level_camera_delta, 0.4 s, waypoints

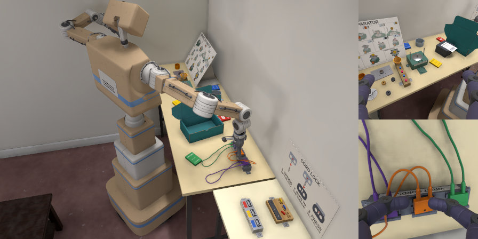R 280 1088 1056, 1 99 17, -10 -17 98, 24, tips 0 -20 130, 0 21 131. L -368 764 1869, 85 46 -26, -26 -8 -96, 126, tips 0 75 146, 0 -74 147. Base. Camera 1159, -2 63 78, 100 3 0

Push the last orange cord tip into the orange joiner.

R466460492502503479495t500502500i500498499 L498500500500500500500 B500501500
